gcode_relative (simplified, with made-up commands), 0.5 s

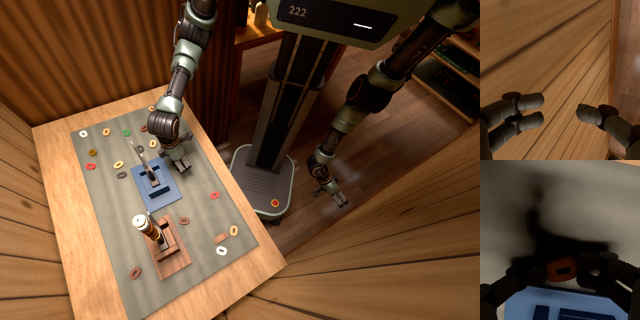R 301 -352 786, -1 0 -100, 52 85 0, 28, tips 0 -21 126, 12 24 131, -12 25 130. L 201 331 629, 18 71 -69, -77 -33 -54, 33, tips 0 26 130, 12 -24 131, -12 -24 131. Base. Camera 646 -92 1547, -49 -4 -87, -24 97 9

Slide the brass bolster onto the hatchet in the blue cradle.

T1 G91 G1 X17.1 Y-9.8 Z94.3 A1.9 B-3.8 C-1.1 S13.5
T2 G91 G1 X0.0 Y0.0 Z0.0 A0.0 B0.0 C0.0 S32.4
